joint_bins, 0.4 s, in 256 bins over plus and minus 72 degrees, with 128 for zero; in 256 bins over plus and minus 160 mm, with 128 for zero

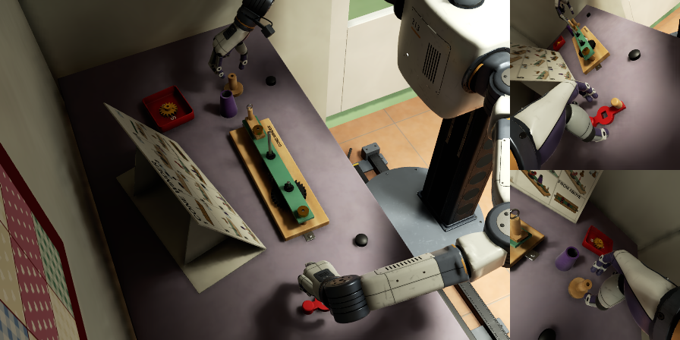R joints 111 79 -119 121 60 -55 53, 508 -349 87, 0 0 -100, 100 -1 0, 45, tips 14 17 124, 23 77 126, 6 77 125, -10 40 66, -22 39 59. L joints 84 57 -93 66 128 -77 -88, 571 362 47, 0 0 -100, 1 100 0, 68, tips 15 -6 124, 24 -88 125, 6 -88 125, -10 -40 66, -21 -39 60. Torso joints 613. Base. Camera 866 853 1252, -19 -57 -80, -92 39 -6

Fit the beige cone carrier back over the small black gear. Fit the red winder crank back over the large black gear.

125 127 127 127 125 131 130 95 129 132 129 128 123 128 128 124 128 128 128 128 128 128 128 126 128 128 127 128 129 126 155 128 124 128 128 133 128 128 132 128 128 128 128 128 128 128 128 128 128 128
